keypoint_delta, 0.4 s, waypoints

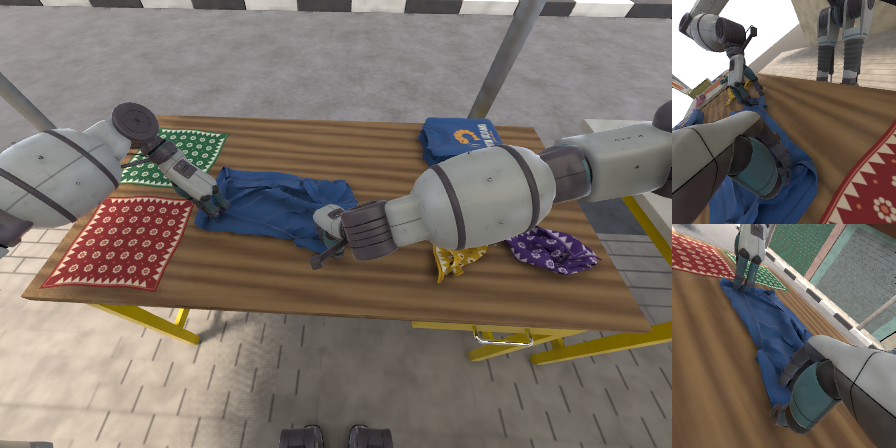R -14 584 329, 0 100 0, -43 0 90, 32, tips 22 32 153, 30 84 154, 6 84 154. L -342 578 432, -1 100 1, -93 -1 37, 0, tips 23 -52 150, 31 -70 154, 7 -66 152. Base. Head 0 56. Camera 1407, 0 83 56, 100 0 0

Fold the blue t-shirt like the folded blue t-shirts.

R497503505488500527516501469t502528492i500481495m500489497 L500500500t502483493i499515494m500503499 B500500500
